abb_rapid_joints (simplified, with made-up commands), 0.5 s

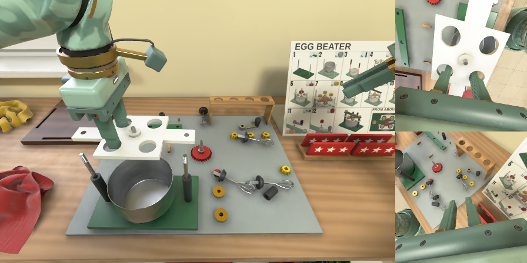R joints 88 65 -44 96 -108 109 118, 540 -319 1089, 30 54 -78, 87 -50 -1, 20. L joints 117 37 -80 112 155 -131 34, 443 145 1050, 1 3 -100, -100 3 -1, 37. Torso joints 239. Base. Head 0 42. Camera 194 0 1279, 74 0 -67, 0 -100 0
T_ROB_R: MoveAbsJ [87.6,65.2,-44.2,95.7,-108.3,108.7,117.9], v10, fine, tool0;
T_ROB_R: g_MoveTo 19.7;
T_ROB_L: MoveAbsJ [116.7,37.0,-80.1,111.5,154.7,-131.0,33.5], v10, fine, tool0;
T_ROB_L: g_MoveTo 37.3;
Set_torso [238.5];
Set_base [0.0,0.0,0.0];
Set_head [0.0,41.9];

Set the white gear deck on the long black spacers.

T_ROB_R: MoveAbsJ [87.6,65.2,-44.2,95.7,-108.3,108.7,117.8], v10, fine, tool0;
T_ROB_L: MoveAbsJ [115.8,39.2,-80.0,117.6,153.3,-128.0,35.8], v60, fine, tool0;
T_ROB_L: g_MoveTo 27.4;
Set_base [0.0,0.1,0.0];
